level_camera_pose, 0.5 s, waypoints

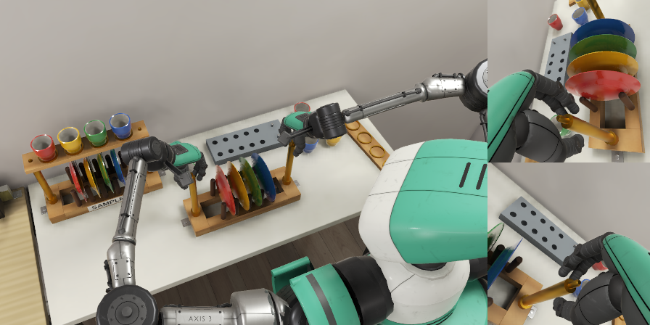R 139 916 747, 0 100 0, -43 0 90, 25, tips 14 28 124, 24 67 126, 6 68 125, -10 40 58, -22 41 52. L -113 920 643, 0 100 -2, -63 -1 -78, 25, tips 14 -28 124, 24 -68 126, 6 -68 126, -10 -42 57, -22 -41 52. Base. Camera 1946, 1 80 60, 100 -2 0
R535729437500600500457500590025t500500500i500500500m500500500r500500500l500500500 L472730411500600498437499422025t500500500i500500500m500500500r500500500l500500500 B500500500

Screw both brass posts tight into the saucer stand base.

R535729437500600500402499520027t501498500i500501500m501500500r500500505l501499507 L473730411501600499523499403028t501503500i500500499m500499499r500502508l501502507
